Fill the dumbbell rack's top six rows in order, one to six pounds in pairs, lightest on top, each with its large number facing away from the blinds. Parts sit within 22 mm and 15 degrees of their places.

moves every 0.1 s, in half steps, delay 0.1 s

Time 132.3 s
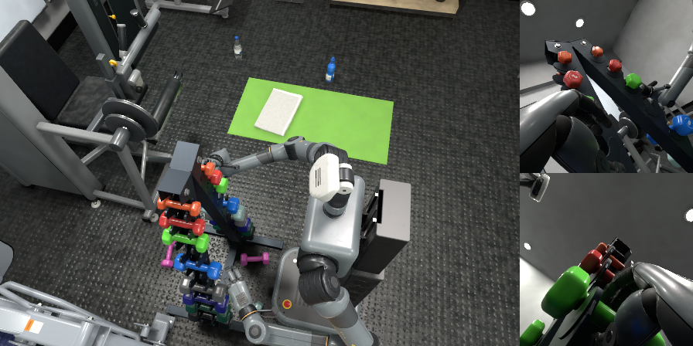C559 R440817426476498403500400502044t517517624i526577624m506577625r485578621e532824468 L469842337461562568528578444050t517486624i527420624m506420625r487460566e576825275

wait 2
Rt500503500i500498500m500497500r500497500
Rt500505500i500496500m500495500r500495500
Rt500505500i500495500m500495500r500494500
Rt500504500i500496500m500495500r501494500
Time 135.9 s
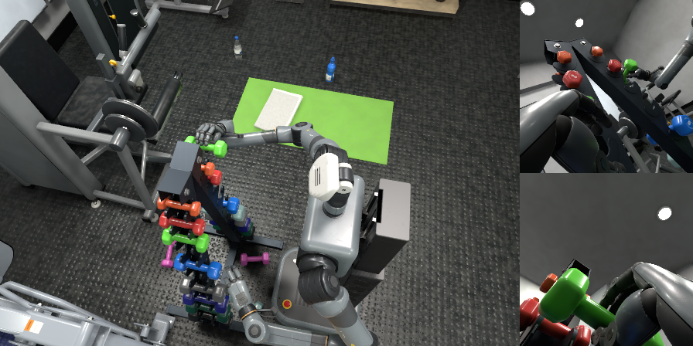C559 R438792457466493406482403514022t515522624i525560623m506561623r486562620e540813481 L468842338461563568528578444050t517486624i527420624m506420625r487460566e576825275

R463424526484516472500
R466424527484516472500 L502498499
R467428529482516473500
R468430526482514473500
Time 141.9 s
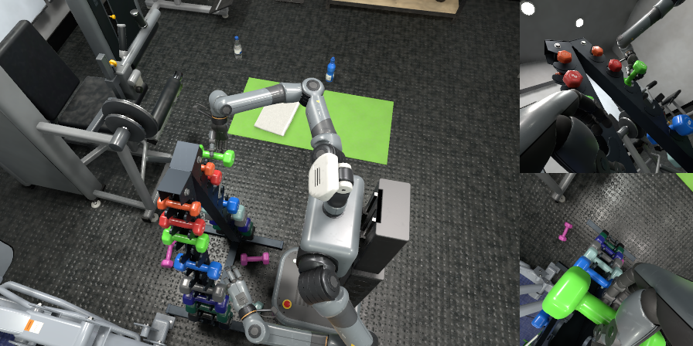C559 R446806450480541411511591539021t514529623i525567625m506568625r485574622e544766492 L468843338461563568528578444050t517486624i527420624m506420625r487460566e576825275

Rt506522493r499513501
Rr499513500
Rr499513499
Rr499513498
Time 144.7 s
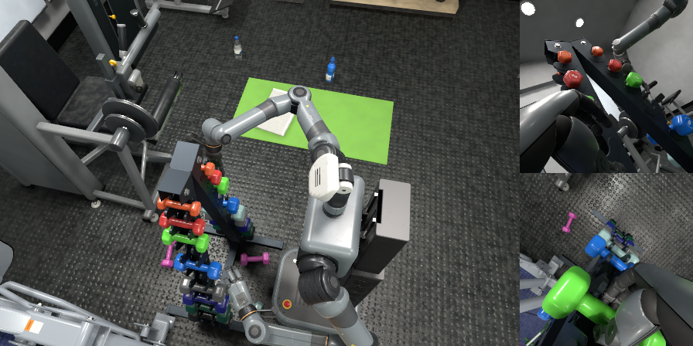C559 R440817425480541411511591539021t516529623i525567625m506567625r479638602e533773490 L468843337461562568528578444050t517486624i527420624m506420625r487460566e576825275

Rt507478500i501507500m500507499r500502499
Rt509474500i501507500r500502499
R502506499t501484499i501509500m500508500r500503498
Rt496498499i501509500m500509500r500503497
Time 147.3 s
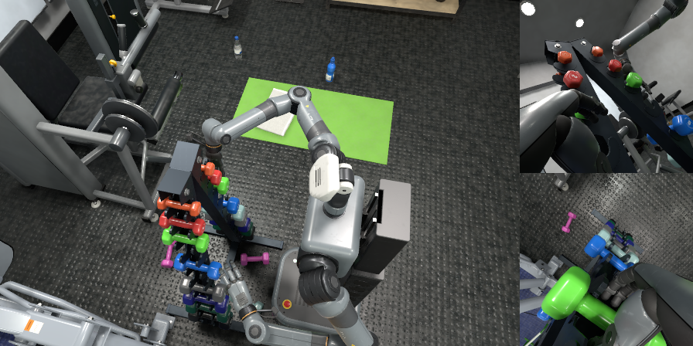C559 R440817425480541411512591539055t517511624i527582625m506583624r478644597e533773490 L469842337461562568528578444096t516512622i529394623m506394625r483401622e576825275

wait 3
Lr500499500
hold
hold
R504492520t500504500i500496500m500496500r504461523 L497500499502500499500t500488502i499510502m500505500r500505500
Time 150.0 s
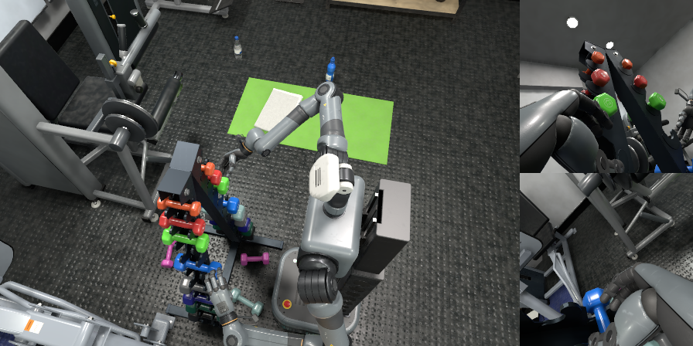C559 R452850451462533413429550550042t517517624i526576624m506576624r485576621e564778493 L455841337479538590532590470043t516483624i526423625m506423625r485422621e555837277

R512550508506494536500e528582488 L484494498512508497500
R509548507506494536500e508568488 L484490498512508497500
R508550503508492536500e501562487 L482490499511506500500
R505544502508494536500e496556486 L482490499511506500500
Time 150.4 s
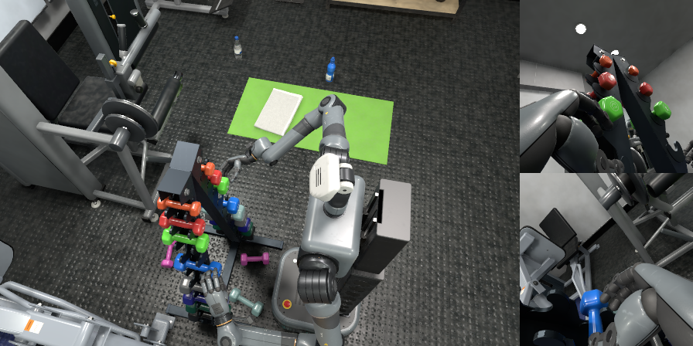C559 R454860453458527413417527548042t517517624i526576624m506576624r485576621e567793491 L452839337485530594533592477044t516483624i526423625m506423625r485422621e549839278

R507536501508494536500e494552485 L482486499512508502500
R504522500508494536500 L482486499510508502500
R504508498508492536500 L482484499510508502500
R500488496508492536500 L483482501510510502500
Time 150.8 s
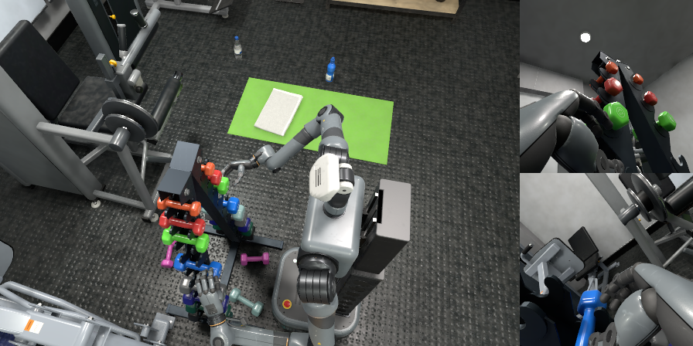C559 R455866453457522413411504545042t517517624i526576624m506576624r485576621e566801489 L449837337489523597531593482044t516483624i526423625m506423625r485422621e544840279

R496472495508492536500 L481482501509510505500
R493456494508494534500 L479482502507508506500
R492444492508494536500 L477480503507508506500
R490436491508492536500 L477478503507510506500
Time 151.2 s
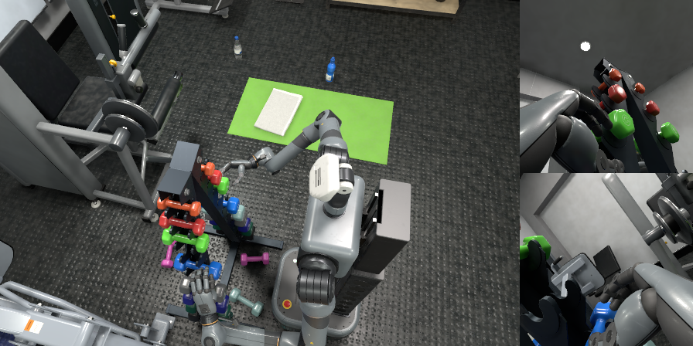C559 R454859451457516411411474539042t517517624i526576624m506576624r485576621e565806487 L444832337496516599526596486044t516483624i526423625m506423625r485422621e534841280

R490434491508492536500 L477478503508510508500
R490432491508492534500 L477478503508510508500
R490432491506492534500 L476476504506508508500
R488430492506492536500 L476476504505508507500
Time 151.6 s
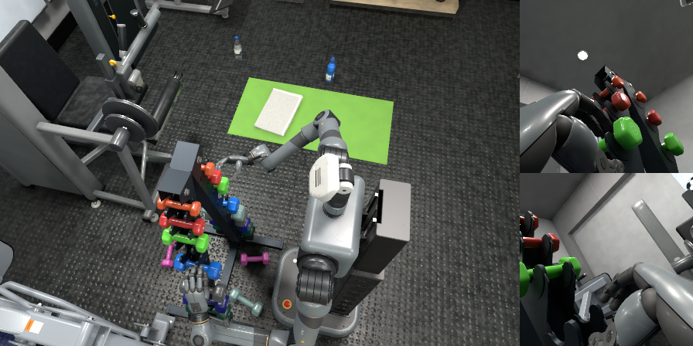C559 R452845449459510410419450531042t517517624i526576624m506576624r485576621e563806487 L440827338503510599520597490044t516483624i526423625m506423625r485422621e524841281

R490432491508492536500 L476478504505510507500
R489432489508492536500 L474478504506510508500
R489432489508492536500 L472478505506508508500
R490432491508492536500 L470478506508508508500
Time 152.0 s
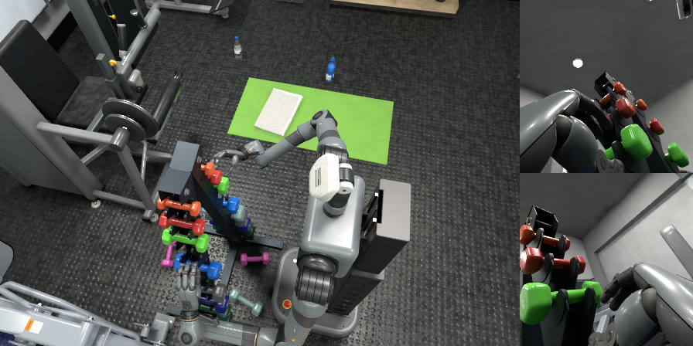C559 R450830447462505408434428523042t517517624i526576624m506576624r485576621e559806487 L434822339509506599513599493044t516483624i526423625m506423625r485422621e514839283

R491432493506492536500 L471480508507510506500
R490430491506492536500 L471480508505510507500
R489432489508492534500 L473480507505508507500
R490432491508494534500 L474482506505506507500
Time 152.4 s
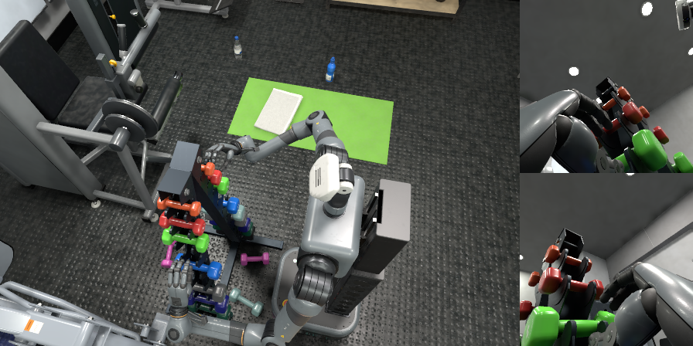C559 R448815445466501406455412515042t517517624i526576624m506576624r485576621e553806487 L428817340516502599508600497044t516483624i526423625m506423625r485422621e503836286

R490432491508494536500e463492500 L476486506505506507500
R490432491508492536500 L478486505505506507500
R488432492508492534500 L482488503502506506500
R490434491507492532500 L484488504502504504500
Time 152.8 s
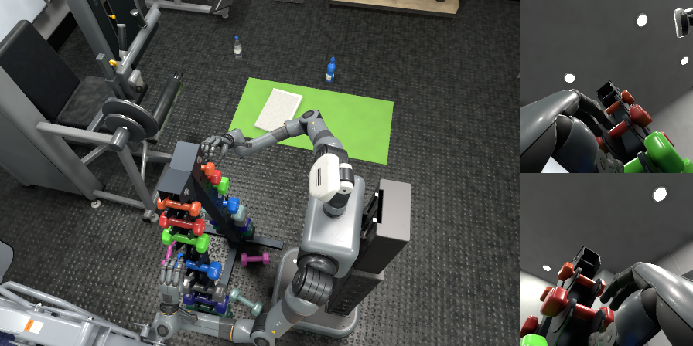C559 R446800443471499404479403507042t517517624i526576624m506576624r485576621e545804487 L423814341520499598503600500044t516483624i526423625m506423625r485422621e495833290

R492442492506494530500 L486490504502504504500
R493456494506496524500 L488492503503504503500
R494468496504496516500 L492494501
R497484499501498508500 L496496502
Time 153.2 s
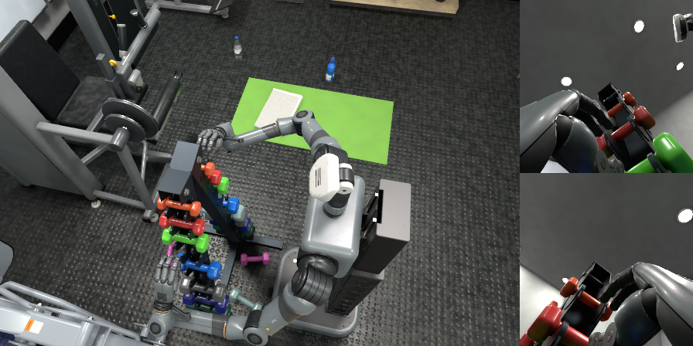C559 R444789442475499403498400502042t517517624i526576624m506576624r485576621e539803486 L420812342523498597501600502044t516483624i526423625m506423625r485422621e491831292

hold
R502500499
L500500500
R499502498 L499502503
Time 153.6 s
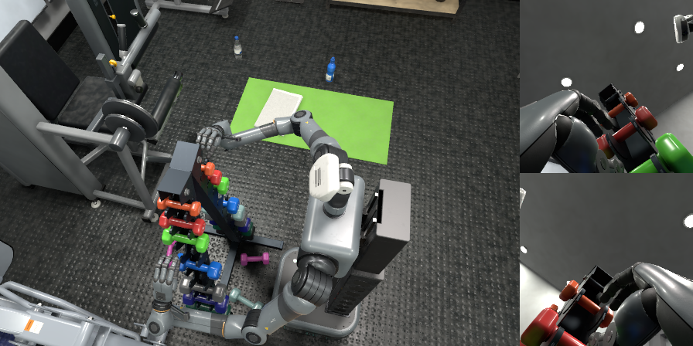C559 R444787442476498403501400502042t517517624i526576624m506576624r485576621e538803485 L420812342523498597501600502044t516483624i526423625m506423625r485422621e491831292

R496508486 L502510514
R494516470 L506518530
R490522456 L510526544500502500500
R487524447 L511530552
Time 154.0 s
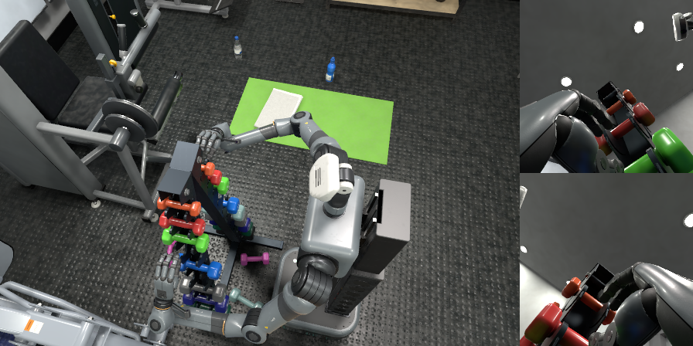C559 R443790437476498403501400502042t517517624i526576624m506576624r485576621e537806484 L421815346523498597501600502044t516483624i526423625m506423625r485422621e491832294

R487518447 L512522554
R488510451 L512512549
R491502458 L511504543
R494500464 L510500539e506508519
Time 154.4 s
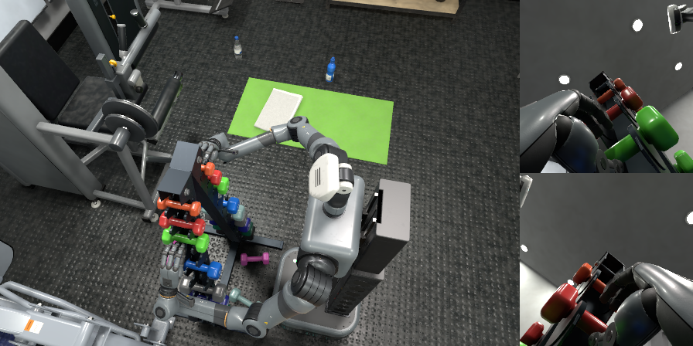C559 R441793428476498403501400502042t517517624i526576624m506576624r485576621e535809482 L423819356524498597501600502044t516483624i526423625m506423625r485422621e492834298

R494498470 L509500531e505508517
R494500474 L506500526
R496500486 L504500516
hold
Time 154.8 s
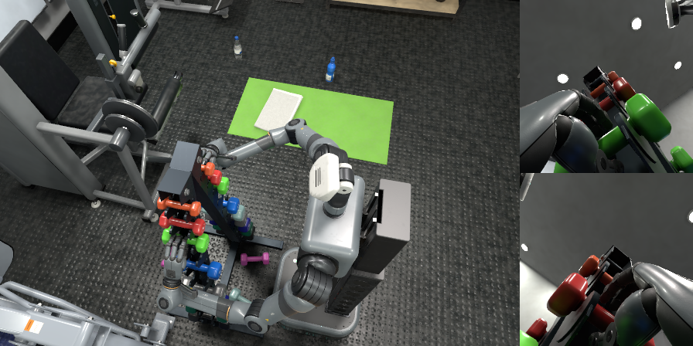C559 R439793420476498403501400502042t517517624i526576624m506576624r485576621e533810480 L425819364524498597501600502044t516483624i526423625m506423625r485422621e493835301

hold
hold
L499498498
L498498496
hold
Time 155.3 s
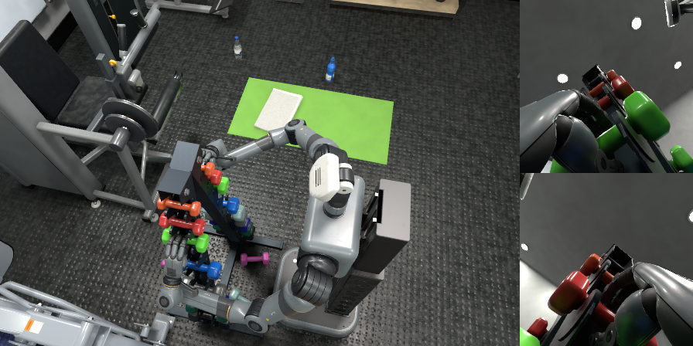C559 R439793420476498403501400502042t517517624i526576624m506576624r485576621e533810480 L425819364524498597501600502044t516483624i526423625m506423625r485422621e493835301

hold
hold
Rt500504500i500496500m500495500r500495500 Lt500495500i500505500m500505500r500505500
hold
Rt500504500i500496500r500495500 Lt500495500i500505500m500505500r500505500
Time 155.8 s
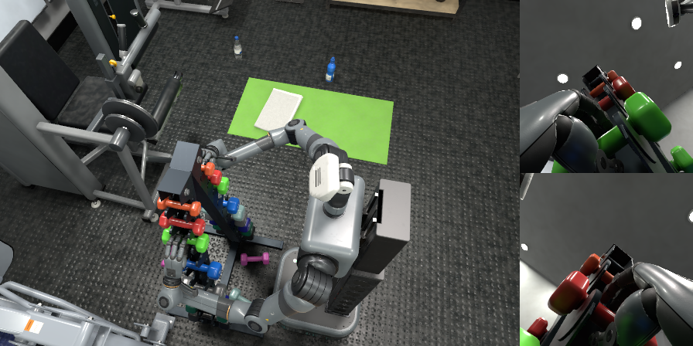C559 R439793420476498403501400502036t517520624i526573624m506572624r485573621e533810480 L425819364524498597501600502037t517480624i526427625m506426625r485426621e493835301

Rt500504500i500496500m500495500r500495500 Lt500496500i500505500m500505500r500505500
Rt500504500i500496500r500495500 Lt500496500i500505500m500505500r500505500
Rt500504500i500496500m500495500r500495500 Lt500496500i500505500m500505500r500505500
Rt500504500i500496500m500495500r500495500 Lt500496500i500501500m500500499r500505500
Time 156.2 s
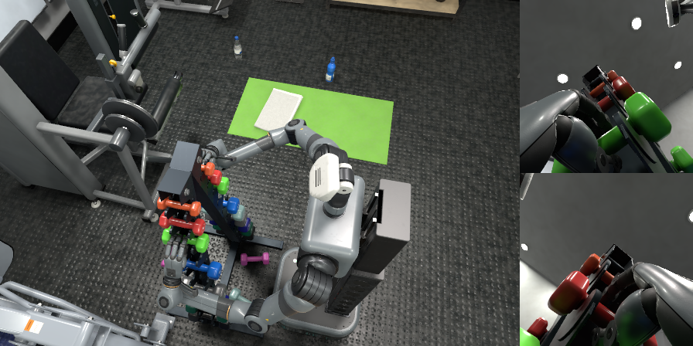C559 R439793420476498403501400502027t517524624i525569624m506567624r486567621e533810480 L425818363524498597501600502027t517475624i525431625m506431625r485431621e493835301

Rt500504500i500496500m500495500r500495500 Lt500496500m500499500r500499500
Rt500504500i500496500m500501500r500501500 Lt500501500i500502500m500501500r500501500
Rt500499500i500496500r500501500 Lt501490497i499508498m500504499r500503499
Rt500506499i500498500m500497499r500498499 Lt502480494i499515496m500508498r500504499
Rt501517495i499492497m500493498 Lt503472490i499518494m500510497r500505499
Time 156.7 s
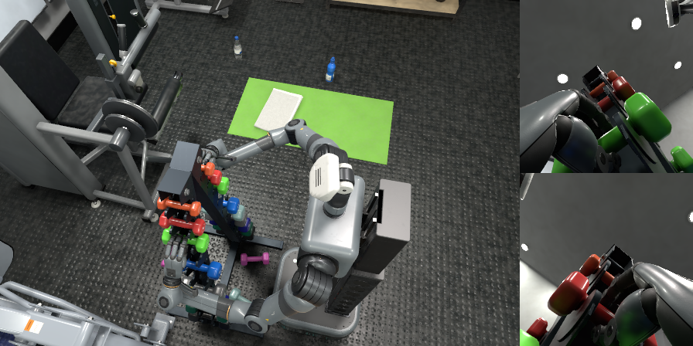C559 R439793421476498403501400502023t517526624i525565625m506566625r486566621e533810480 L425818364524498597500600502023t517472623i525433625m506432624r486432621e493835301

R499500498t503527491i499486495m500490497r500496499 Lm500509497
Rt503529489i499484494m500490496r500495499 Lt503473490i499518494m500509497
Rm500490496 Lr500505499
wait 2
R499486503 L498486496
R501474508 L499472492
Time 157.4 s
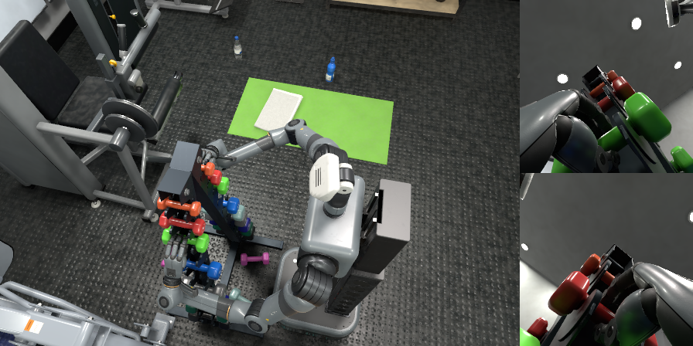C559 R439793420476498403501400502019t516528623i525564624m506565624r486565621e533810480 L425818364524498597501600502022t516472623i525433625m506433624r486432621e494835301

R506464519500498500500 L496464480501500502500
R512462528 L495458467t504469489i499512496m500504499
R517464541t504531489i499488496m500493498 L493460453i499512496m500504499r500503499
R519470551 L489464431t505466488
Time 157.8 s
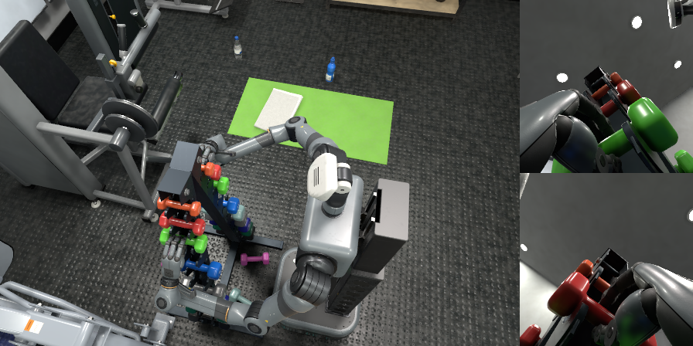C559 R439788425476499403500400502020t516526624i525562624m506563624r486563621e534808482 L424814362524499597501600501023t515478624i525439623m506437623r486436620e493835299

R519470561 L482468406m500504498
R516468569499500498500e518470518 L480472404501498502500
R500466574494504490500e513470516 L484478424497496514500
R484462570490508480500 L492492449496496526500
